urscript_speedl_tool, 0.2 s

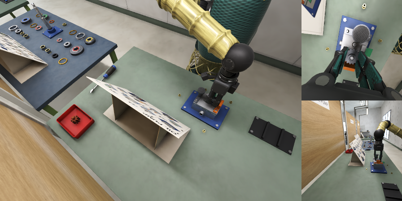R 239 557 337, 0 100 -1, 62 1 78, 32. Base. Camera 674, -7 85 52, 100 8 0

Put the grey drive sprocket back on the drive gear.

speedl(in_tool([-0.024, -0.068, -0.078, 0.00, 0.01, 0.68]), a=5)
rq_move(182)
set_base([0.000, 0.000, 0.00])
